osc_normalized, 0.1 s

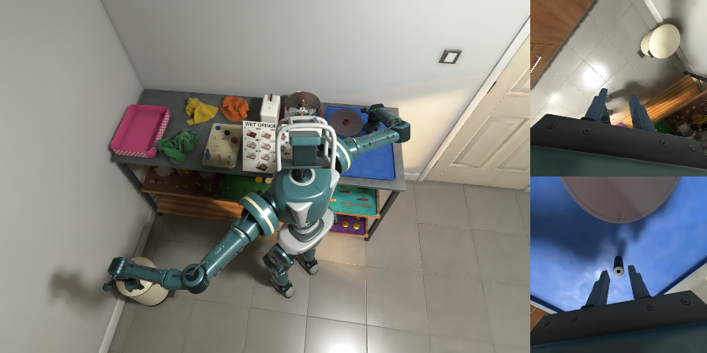R 136 -677 80, 0 0 -100, 8 -100 0, 33. L 239 727 199, -1 0 -100, 96 -27 -1, 40. Base. Camera -403 509 1578, 42 -32 -85, -66 -75 -4

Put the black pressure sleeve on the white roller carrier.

[-0.001, 0.000, -0.047, 0.002, 0.007, -0.008, 0.39, 0.000, 0.000, 0.000, 0.000, 0.000, 0.000, 0.27, 0.000, 0.000, 0.000]
